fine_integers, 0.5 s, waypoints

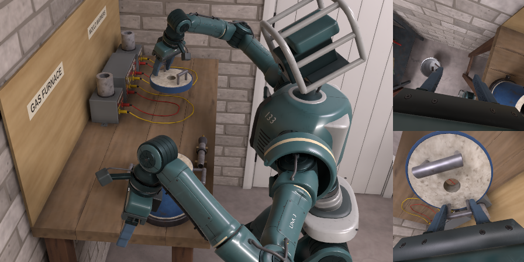R 498 -287 235, 34 -20 -92, 49 87 -1, 52. L 420 435 204, 35 7 -93, 17 -99 -1, 71. Base. Camera 191 1064 887, 11 -83 -55, -99 -15 3
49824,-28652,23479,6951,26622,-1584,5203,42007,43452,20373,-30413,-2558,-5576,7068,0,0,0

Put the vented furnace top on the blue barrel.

46953,-8388,23608,3425,27308,-902,2709,41976,43475,20381,-30419,-2559,-5582,7068,-6,-15,0
